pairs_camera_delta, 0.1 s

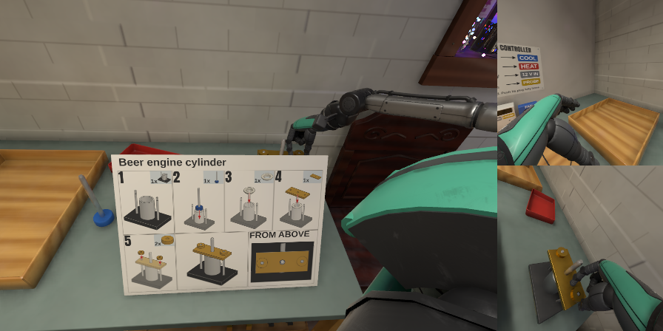R 146 -39 688, -5 76 65, -66 -52 55, 6, tips -3 32 125, 32 62 126, 6 44 75, -10 41 66, -21 40 60. L -500 186 274, -13 2 99, 84 53 10, 96, tips 15 12 123, 21 -106 124, 4 -106 125, -13 -107 122, -28 -104 102. Base. Head -41 37. Camera 555, 6 -75 -66

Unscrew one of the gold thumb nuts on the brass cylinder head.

R: position x=+0 y=+0 z=+0 grip=+11 thumb thumb_x=+12 thumb_y=-9 thumb_z=+0 index index_x=-12 index_y=+9 index_z=+0 middle middle_x=+0 middle_y=+0 middle_z=-1 ring ring_x=+0 ring_y=+0 ring_z=-1 little little_x=+0 little_y=+0 little_z=+0 | L: position x=+0 y=+0 z=+0 | base forward=+0 left=+0 turn_left=+0.0
